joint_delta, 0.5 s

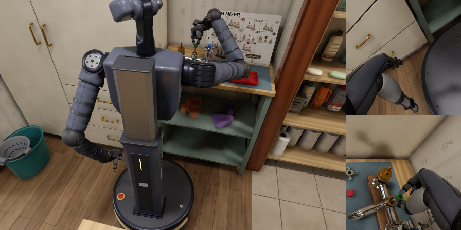R joints 63 37 -35 101 70 -92 6, 566 -163 1015, -3 4 -100, 76 65 1, 5, tips 15 32 124, 16 59 126, 7 44 66, -10 41 59, -22 40 54. L joints -46 14 -13 74 52 15 -37, 68 242 409, 0 0 -100, -100 0 0, 96, tips 15 12 123, 21 -106 124, 4 -106 125, -13 -107 122, -28 -104 102. Torso joints 626. Base. Camera -770 -228 1673, 72 10 -68, 16 -99 1

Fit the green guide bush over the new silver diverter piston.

R444512493517477544489495t501507498i501494498m500500500r500500500l500500500 B500500500
